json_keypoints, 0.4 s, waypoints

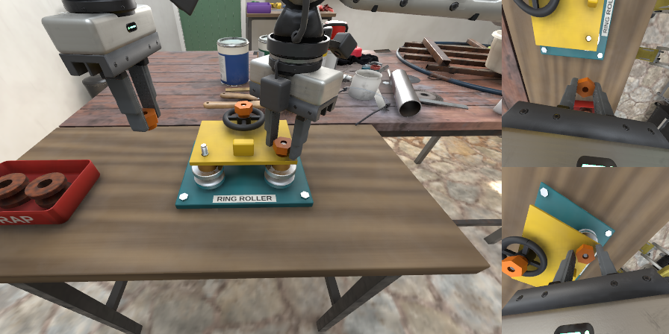R 393 -53 899, 0 0 -100, -70 -71 0, 39. L 388 151 953, 0 0 -100, -99 11 0, 29. Base. Head 0 43. Camera 123 0 1100, 73 0 -68, 0 -100 0
{"right": {"points": [392.8, -53.7, 1018.8, 413.5, -32.6, 898.9, 372.3, -74.1, 898.7]}, "left": {"points": [387.9, 150.9, 1073.5, 363.9, 154.0, 953.5, 412.1, 148.5, 953.5]}, "base": [0.0, 0.0, 0.000], "head": [-0.001, 0.752]}

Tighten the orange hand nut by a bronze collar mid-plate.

{"right": {"points": [392.8, -53.7, 1018.8, 400.0, -46.3, 898.8, 385.9, -60.5, 898.8]}, "left": {"points": [387.9, 150.9, 1073.6, 378.1, 152.4, 953.6, 398.0, 150.1, 953.7]}}
